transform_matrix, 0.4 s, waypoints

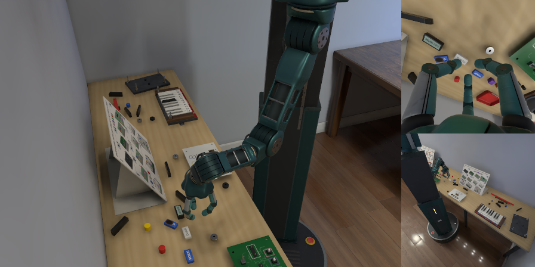R 370 -302 103, 4 -5 -100, 84 54 1, 31, tips 0 -24 153, 20 12 152, -21 12 153. Base. Camera 1128 -149 954, -81 -14 -58, -15 99 -3
matrix: -0.542 0.840 0.041 0.370 0.838 0.543 -0.051 -0.302 -0.065 0.007 -0.998 0.103; gripper: 0.031; thumb: 0.000 -0.024 0.153; index: 0.020 0.012 0.152; middle: -0.021 0.012 0.153
base: 0.000 0.000 0.000

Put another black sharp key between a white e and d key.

base: 0.111 -0.010 -0.190
